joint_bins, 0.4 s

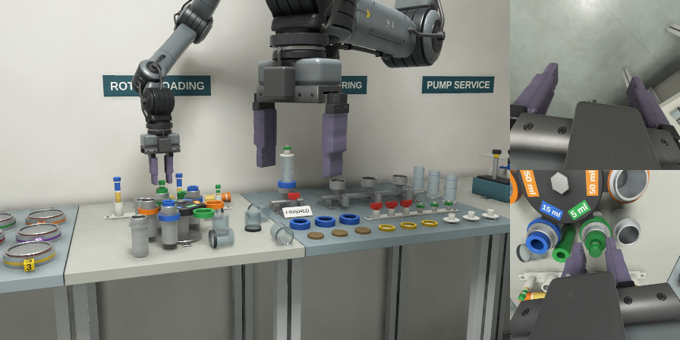R joints -15 52 -26 95 -48 -39 13, 237 -383 147, 0 1 -100, 95 -33 0, 29. L joints 13 2 4 87 6 -100 -10, 505 295 301, 0 0 -100, 0 -100 0, 94. Torso joints 756. Base. Camera 957 655 394, -71 -68 -18, -69 72 0

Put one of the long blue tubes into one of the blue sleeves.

123 146 126 147 124 133 110 105 128 128 128 128 128 128 128 255 128 128 128 128
